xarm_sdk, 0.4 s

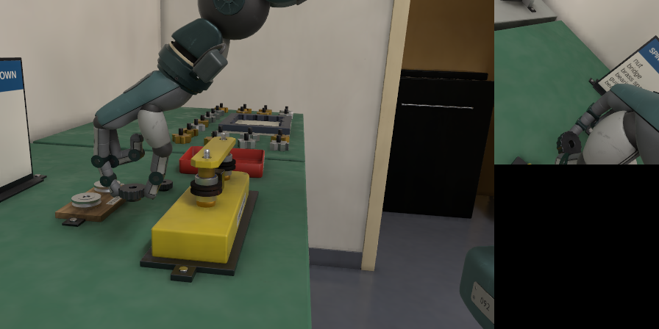R 563 -135 87, -1 0 -100, 96 -28 -1, 14, tips 15 26 124, 16 67 125, 6 44 64. Camera 521 344 245, -19 -95 -26, -98 18 4
arm.set_servo_cartesian([563.1, -135.2, 86.5, -179.5, 0.2, 73.6])
arm.set_gripper_position(125)
arm.move_thumb(15.2, 26.4, 124.2)
arm.move_index(15.7, 67.3, 125.3)
arm.move_middle(6.4, 43.8, 64.1)

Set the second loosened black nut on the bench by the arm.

arm.set_servo_cartesian([611.2, -110.5, 33.6, -180.0, -0.1, 77.1])
arm.set_gripper_position(4)
arm.move_thumb(16.6, 40.7, 120.4)
arm.move_index(17.4, 51.9, 121.2)
